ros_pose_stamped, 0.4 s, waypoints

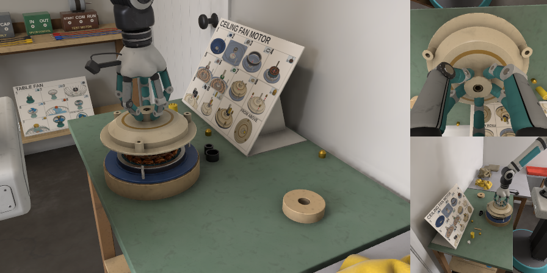R 424 141 162, 4 0 -100, 82 57 3, 34, tips 0 -25 145, 24 -8 146, 15 20 146, -14 21 146, -25 -8 146. Base. Camera 197 -640 511, 38 80 -46, 90 -43 -1
pose: {position: {x: 0.4241, y: 0.1413, z: 0.1623}, orientation: {x: 0.462, y: 0.887, z: 0.010, w: 0.015}}
gripper: {position: 0.0340}
thumb: {thumb_x: 0.0000, thumb_y: -0.0251, thumb_z: 0.1453}
index: {index_x: 0.0243, index_y: -0.0077, index_z: 0.1464}
middle: {middle_x: 0.0147, middle_y: 0.0202, middle_z: 0.1457}
ring: {ring_x: -0.0140, ring_y: 0.0208, ring_z: 0.1462}
little: {little_x: -0.0253, little_y: -0.0080, little_z: 0.1459}
base: {forward: 0.0000, left: 0.0000, turn_left: 0.000}

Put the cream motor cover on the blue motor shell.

pose: {position: {x: 0.4247, y: 0.1406, z: 0.1359}, orientation: {x: 0.462, y: 0.887, z: 0.010, w: 0.016}}
gripper: {position: 0.0191}
thumb: {thumb_x: 0.0000, thumb_y: -0.0111, thumb_z: 0.1384}
index: {index_x: 0.0013, index_y: -0.0015, index_z: 0.1334}
middle: {middle_x: 0.0044, middle_y: 0.0042, middle_z: 0.1365}
ring: {ring_x: 0.0000, ring_y: 0.0019, ring_z: 0.1323}
little: {little_x: -0.0044, little_y: -0.0027, little_z: 0.1349}
